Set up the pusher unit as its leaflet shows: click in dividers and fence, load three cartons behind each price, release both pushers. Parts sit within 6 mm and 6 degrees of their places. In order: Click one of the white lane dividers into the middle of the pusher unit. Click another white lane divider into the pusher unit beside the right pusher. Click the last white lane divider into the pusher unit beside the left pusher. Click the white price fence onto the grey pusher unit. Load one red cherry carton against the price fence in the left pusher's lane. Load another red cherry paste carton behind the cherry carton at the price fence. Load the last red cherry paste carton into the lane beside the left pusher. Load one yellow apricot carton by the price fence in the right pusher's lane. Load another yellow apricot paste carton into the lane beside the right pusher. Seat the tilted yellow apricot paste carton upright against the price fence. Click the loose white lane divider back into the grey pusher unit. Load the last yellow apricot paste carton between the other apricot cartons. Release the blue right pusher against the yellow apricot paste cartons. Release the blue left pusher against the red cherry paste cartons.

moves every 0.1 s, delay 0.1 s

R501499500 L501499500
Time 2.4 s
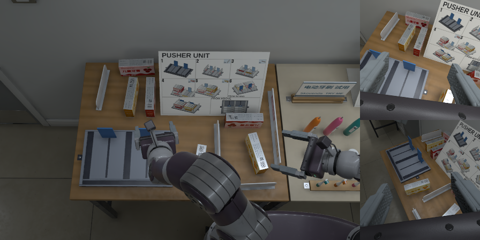C568 R569745333423551538538489592094e625659274 L480762355485564575598504517094e513663290

R506500503500502500500
R513500509500504500500
R522500517499507500500 L501499499
R530500524498510500500
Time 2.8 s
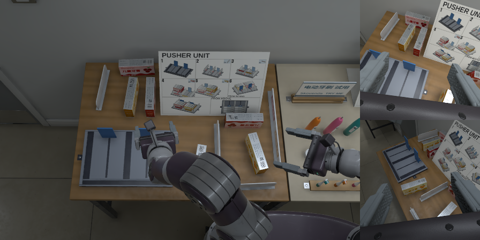C568 R573745336425551541542489590094e626659274 L480762355485564575598503517094e513663291

R536500529498513499500
R541500533499515499500
R544500534499515499500
R545500534498516499500
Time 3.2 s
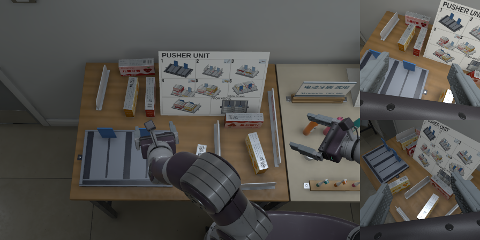C568 R589746349434553554559492580094e627659278 L480762355485564575598503517094e513663290

R547500532498517499500
R549499530498517499500
R551499525498518500500
R553500520498519500500
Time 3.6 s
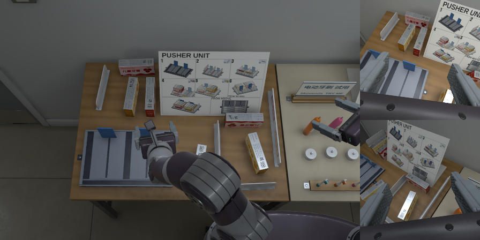C568 R610746363449556566576494564094e631660283 L480762355485564575598503517094e513663290

R554500514498519500500
R555500509498519499500
R555499503498519500500
R555499496498519500500
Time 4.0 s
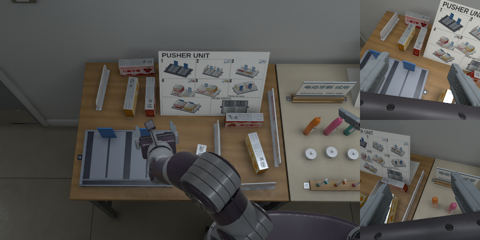C568 R634746369468558575591496541094e635660284 L480762355485564575598503517094e513663290

R555501491498519500500
R555505487498519500500
R552512485498518500500
R548521486498517501500
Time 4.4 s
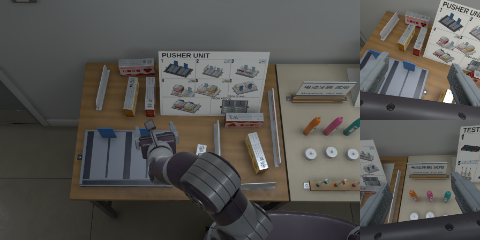C568 R658748364489560579599499515094e639660282 L480762355485564575598503517094e513663290

R541532488498514500500
R532541490499511500500
R521543493499508500500e527522523
R512541495499505499500e525523524
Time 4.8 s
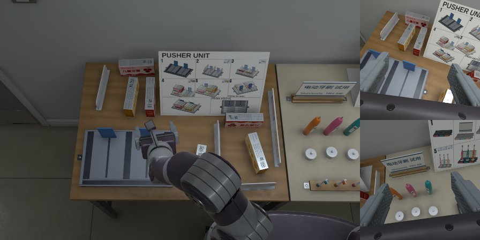C568 R674763360502561579600501496094e649666288 L480762355485564575598503517094e513663290

R506534496
R503524498
R500514498500501500500
R499505498
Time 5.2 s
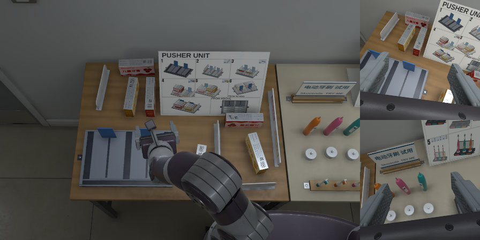C568 R677777359505562579600500493094e658675297 L480762355485564575598504517094e513663290

hold
hold
R500500499
hold
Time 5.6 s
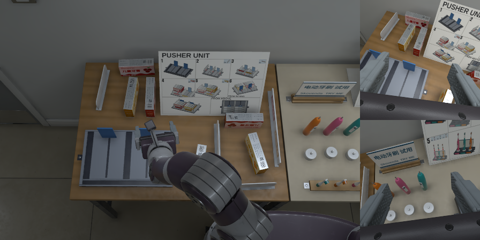C568 R676777359505562579600500493094e658676297 L480762355485564575598504517094e513663290

B500501500
B496507500
B491518500
B485529500
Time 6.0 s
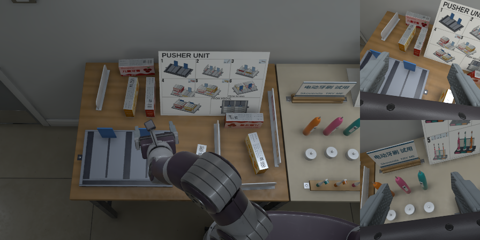C568 R675778358505562578600501493094e657677297 L479762355484564575598504517094e512663290

B480539500
B476547500
B474552500
B473554500
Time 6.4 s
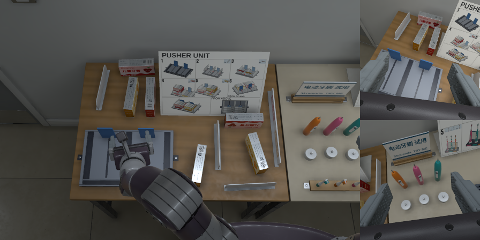C568 R655777349505562579600500493094e640676289 L459762346485564575598503517094e494663283

B474553500
B475549501
B478543501
B483535500
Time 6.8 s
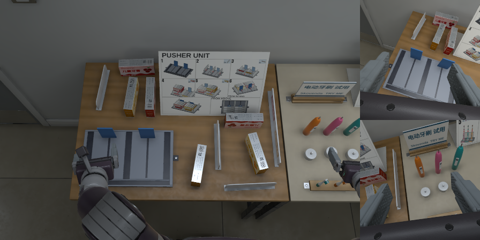C568 R631777340505562579600500493094e616677280 L435762336485564575598503517094e471663273

B488524500
B494512500
hold
hold
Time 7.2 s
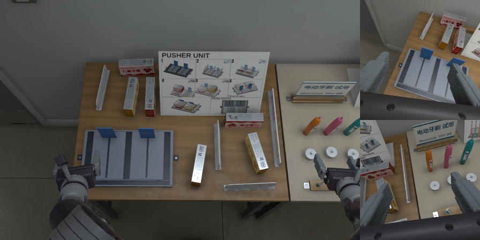C568 R621777336506561579600500493094e605677275 L425762332485564575598503517094e459663268

hold
hold
hold
hold
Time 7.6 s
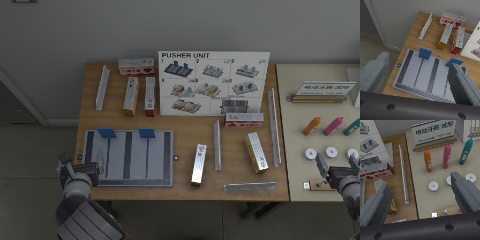C568 R623778337505562579600500493094e605677275 L427762333484564575598504517094e459663268

hold
hold
hold
hold
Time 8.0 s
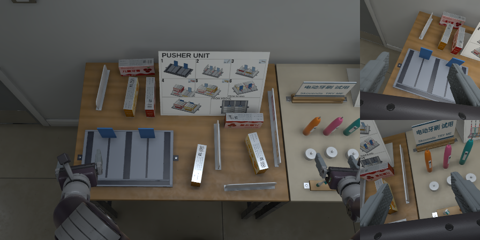C568 R622777336505562579600500493094e604677275 L426762333484564575598504517094e459663268

R499501499 L499502499
R499507499e500508500 L499507499e500508500
R500514499e499516499 L500514499e501516499
R500520499e500521500 L501520499e500521500
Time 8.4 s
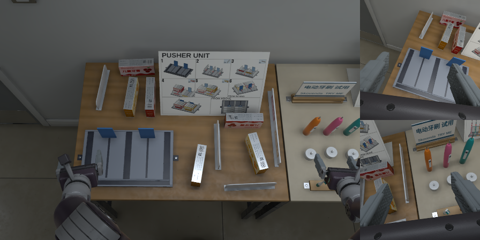C568 R622780336505562579600500493094e605678276 L426764333484564575598504517094e459665268

R501525500e503524503 L500525500e496523503
R500524500e502524503 L500525500e497523503
R500522499e500522501 L500522499e499522500
R500521499e500521500 L500520499e500521500
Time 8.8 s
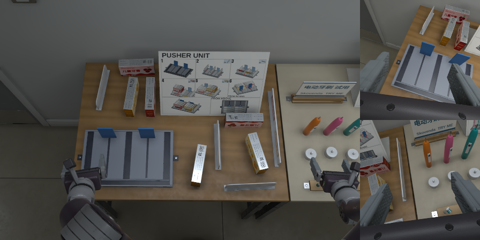C568 R622791337505562579600500493094e606688276 L426775333485564575598504517094e458675269

R500519499e499520499 L500519499e501520499
R500518499e499520499 L500519499e501520499
R500519499e500520500 L500519499e501520499
R500518499e499519499 L500518499e502519498
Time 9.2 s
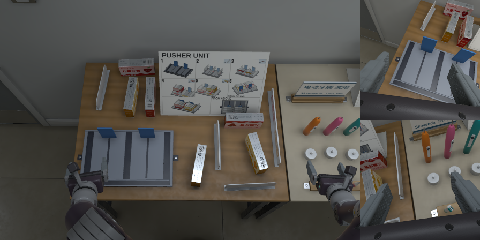C568 R622800336505562579600500493094e605698276 L426784333484564575598504517094e458684269

R500513499e496515497 L500513499e504517496
R500506499e497508497 L500506499e503509497
hold
hold
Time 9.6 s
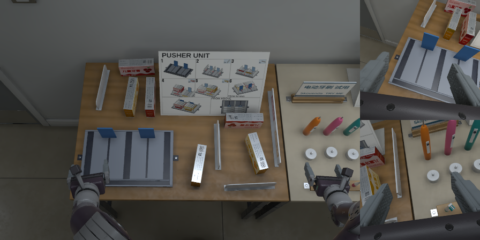C568 R622805336505562579600500493094e604704275 L426789333484564575598504517094e459691268

hold
hold
L508499500500503500500
L517499500500507500500
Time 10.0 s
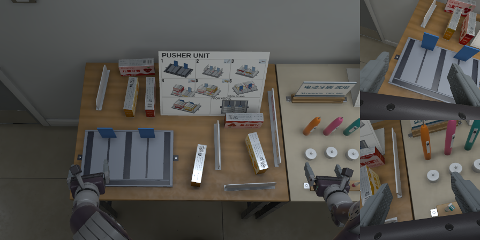C568 R622805336505562579600500493094e605704275 L427789333485564575599504517094e459691268

L525500500500510500500
L533500500500513500500
L540499500500516499500
L544500500500517499500e510499498
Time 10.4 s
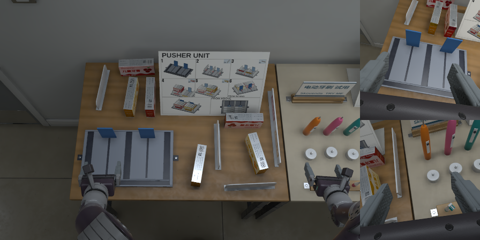C568 R622805336505562579600500493094e604704275 L439789333498564577600504500094e462690267

L545500500500518499500e510499500
L545500500500518499500e508499502
L545500500500518499500e507498504
L545500500499519499500e507499504
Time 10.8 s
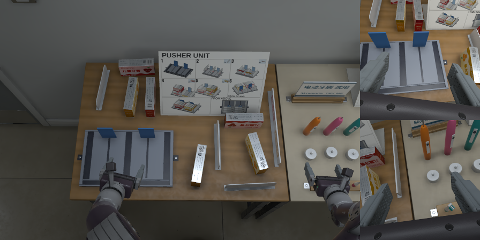C568 R623805336505562579600500493094e604704275 L459789333518565574597503474094e466689267

L545499500499519499500
L545499499500518499500
Re500500501 L545500498500518499500e509503503
L545500498500518499500
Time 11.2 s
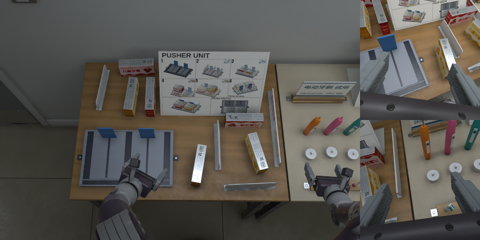C568 R623805336505562579600500493094e604704275 L479789333537565566586503449094e470689268

L544499498500518499500
L544499498500518499500
L544499498500519499500
L544499498500519499500
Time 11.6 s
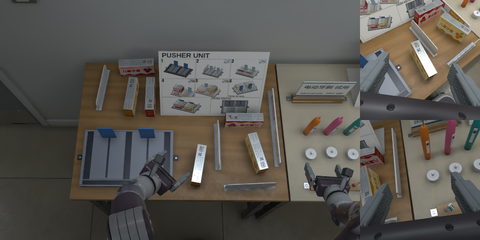C568 R623805336505562579600500493094e604704275 L499789333554565553569502428094e474690271

L543499497499518499500
L543499497499518499500
L543500497500518499500
L543502497500518499500
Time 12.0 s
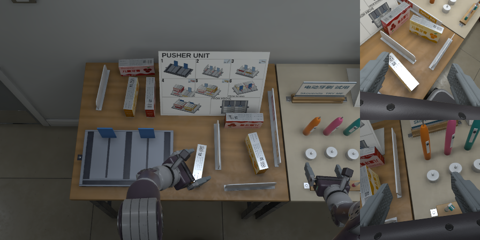C568 R623805336505562579600500493094e604704275 L518790332566566535546501411094e479691277

L542506497500518499500
L541511498500517499500
L540520497500517500500
L535529497500515500500
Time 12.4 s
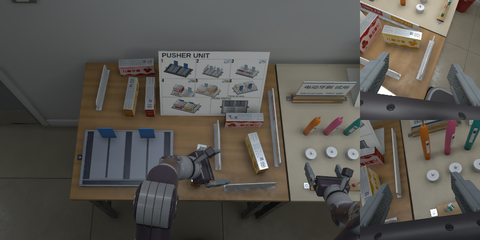C568 R623805336505562579600500493094e604704275 L537794331573566516521500402094e486695286

L525534498500511499500
L514534498500507499500
L506527498
L502519498
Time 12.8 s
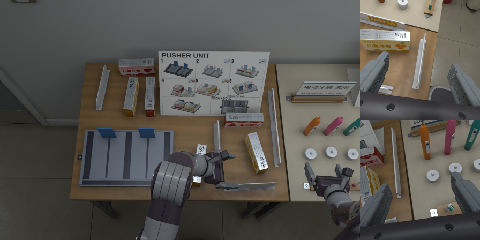C568 R623805337505562578600500493094e604704275 L547809331575566504506500400094e494707299

L500510498
hold
hold
hold
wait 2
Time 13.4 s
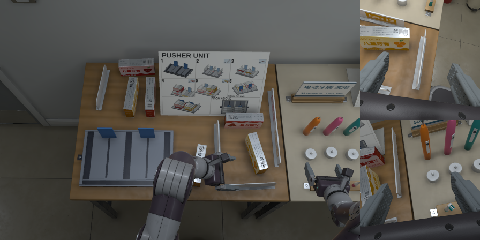C568 R623805336505562579600500493094e604704275 L547812331575566505506500400094e495711302

L498498499
hold
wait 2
L509512498500501500460
L520526497500501500460
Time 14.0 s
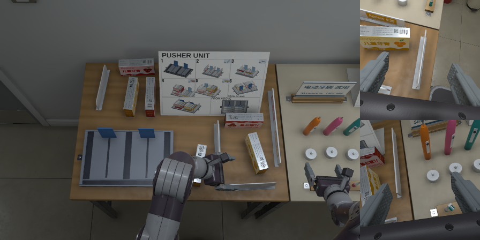C568 R623805336505562579600500493094e604704275 L547812331575566505506500400094e495710302

L527535496500500500460
L530540495500500500472
R499499499 L530542495
L529541496501500499500
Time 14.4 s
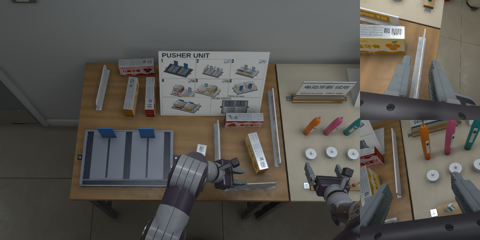C568 R623805336505562578600500493094e604704275 L558827329575566503505499400026e505723308

L523537496
L516531497
L510523498500500500500
L505514499
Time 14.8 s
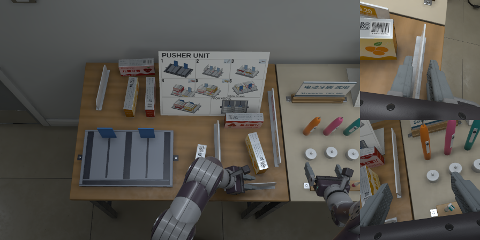C568 R623805336505562579600500493094e604704275 L569844328575566503504500400026e515739311

L501506499
hold
L499500499
hold
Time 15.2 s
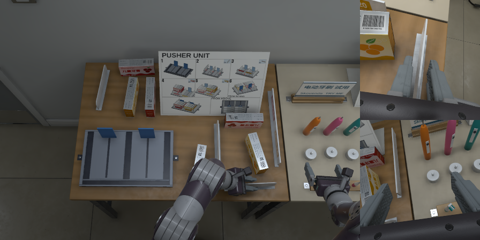C568 R623805336505562579600500493094e604704275 L571848328575566503504500400026e517743311

L499499499500500500474
hold
hold
hold
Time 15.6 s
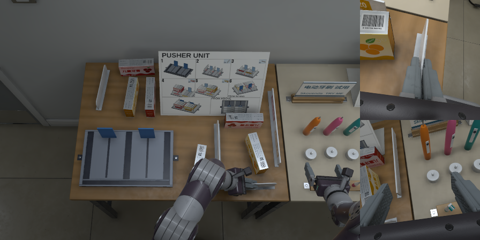C568 R623805336505562579600500493094e604704275 L571848328575566503504500400006e517743311

L499498500
L499490500
L499480499
L499469499
L499460499
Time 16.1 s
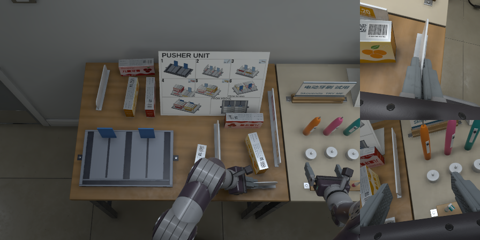C568 R623805337505562579600500493094e604704275 L571842328575566503505500400006e516739310

L499453499
L499449499500500500500
L495448501500499500500
L489450503500497499500
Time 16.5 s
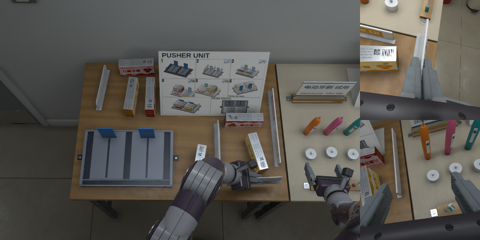C568 R623805336505562579600500493094e604704275 L570821328575566504505500400006e512722304

L475459507500491499500
L461469512500487500500
L454480514500484500500
L451488515500482500500
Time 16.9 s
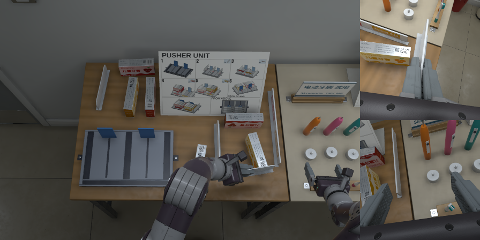C568 R623805336505562579600500493094e604704275 L558805333574565516521500402006e502707295

L449494515500482500500
L448497515500482501500e477492497
L448499515500482501500
L448500515500481500500
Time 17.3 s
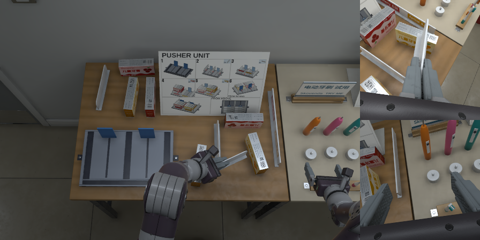C568 R623805336505562579600500493094e605704275 L535802339567565535546500411006e491702292

L448500515500481500500
L447499515500481501500
L447499515500481501500
L447500514500481501500
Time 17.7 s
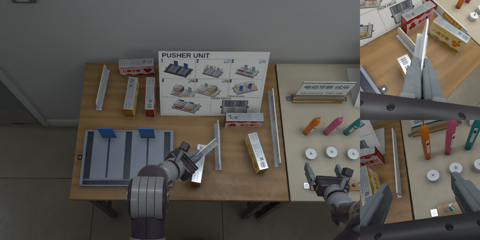C568 R623805336505562579600500493094e605704276 L513802346555565552569500428006e481701290

L447500514500481501500
L446500514500481501500
L446499513500481500500
L446499513500481500500
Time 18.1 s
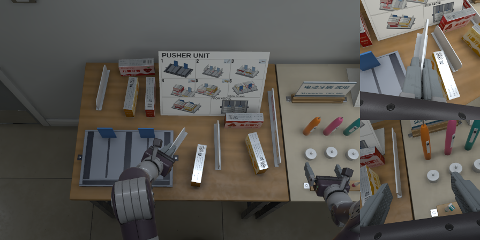C568 R622805336505562579600500493094e605704276 L490803353538566565586500450006e473701289

L446501513500481501500
L446504513500481501500
L447509513500481501500
L448515512500482501500
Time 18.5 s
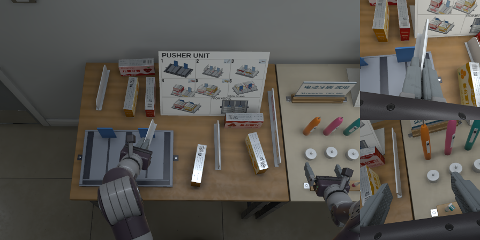C568 R622805336505562579600500493094e605704276 L467804359519566573597499475006e466702289

L454524510501484501500
L462534507501486500500
L475543504500491500500
L488548501500495501500e487540526
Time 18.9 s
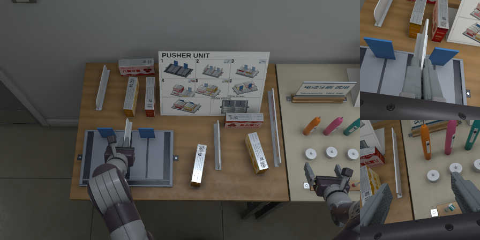C568 R622805336505562579600500493094e605704276 L449817363504565576600499496006e458712296

L495545499e489539525
Re500500501 L499540498e492536518
L500530498
L500520498
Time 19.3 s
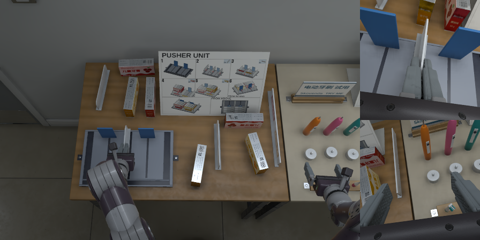C568 R622805337505562578600500493094e605704276 L447836364501566575600500499006e452729306

L500510498
hold
L500500499
hold
L500500499499500499500
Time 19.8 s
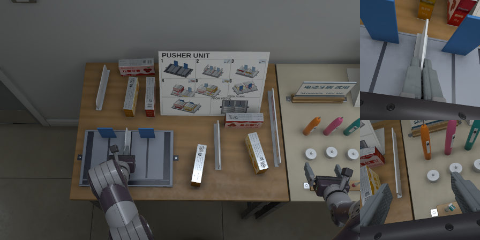C568 R622805336505562579600500493094e605704276 L447840363500566575600500499006e451734308

L500503500497500496500
L499507500495500493500
L499508500497500494500
L500508499
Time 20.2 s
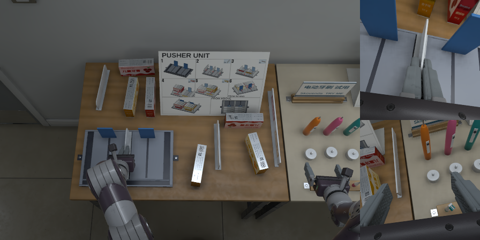C568 R622805336505562579600500493094e605704276 L447842364504569573600494499006e450735308

L499505500
L498502501
L497500503500500501500
L498500503500499502500
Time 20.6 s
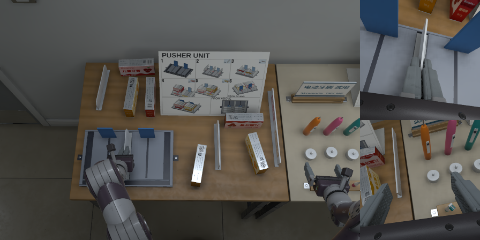C568 R622805336505562579600500493094e605704276 L446845364506569572600492499006e449738309

L500501502502499504500
L502502499503500506500
L502503499503500505500
L501505498
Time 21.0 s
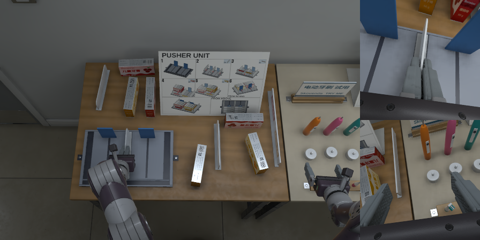C568 R623805336505562579600500493094e605704276 L447846365502567574600497499006e450739310

L500508498
L500511499
L500512499
hold
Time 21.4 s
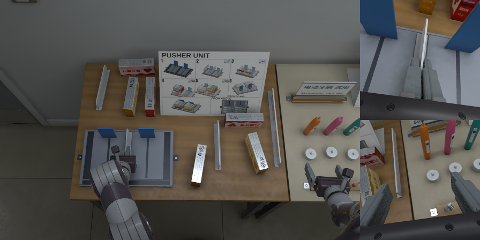C568 R623805336505562579600501493094e605704276 L447846365501566575600500499006e451740310

hold
L500504499
L500498499500500500500
L500496499
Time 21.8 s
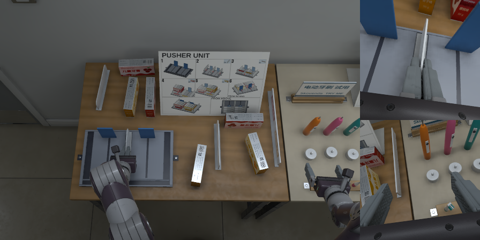C568 R623805336505562579600500493094e605704276 L447846365501566575600500500006e451740310

hold
hold
hold
L500497499500500500530
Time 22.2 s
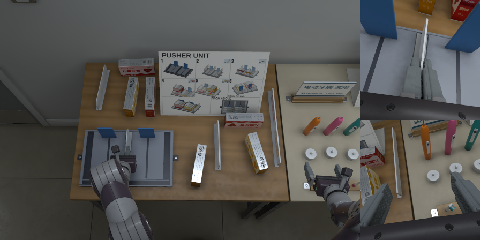C568 R622805336505562579600500493094e605704275 L447846365501566575600500500006e451740310

L500498499
L500499499
hold
hold
